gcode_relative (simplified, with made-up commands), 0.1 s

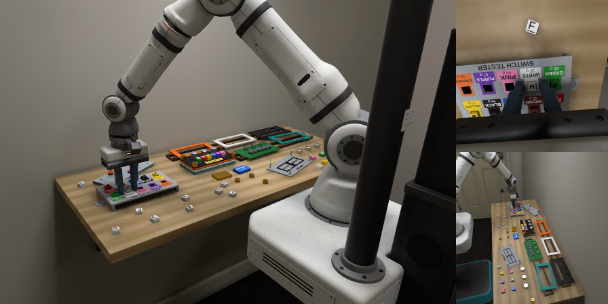R 512 309 34, 0 0 -100, 3 100 0, 27. Camera -328 664 498, 71 -59 -37, -63 -78 3

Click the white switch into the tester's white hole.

G91 G1 X0.1 Y-0.6 Z2.3 A0.0 B0.0 C0.0 S27.6
